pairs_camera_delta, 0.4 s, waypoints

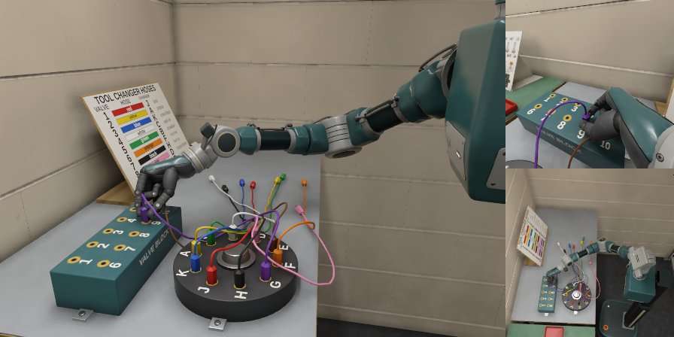R -216 87 715, -23 91 -33, -97 -24 1, 1, tips 21 36 124, 16 58 126, 7 45 62, -10 43 54, -22 42 51. Base. Camera 404, 1 -95 -32

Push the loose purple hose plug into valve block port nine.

position x=-1 y=+2 z=+0 rotation rx=-0.1 ry=+0.0 rz=-0.1 grip=-1 thumb thumb_x=-4 thumb_y=+15 thumb_z=-6 index index_x=+3 index_y=-17 index_z=-8 middle middle_x=+0 middle_y=-2 middle_z=+4 ring ring_x=-1 ring_y=+0 ring_z=+4 little little_x=+1 little_y=-1 little_z=+2 | base forward=+0 left=+0 turn_left=+0.0
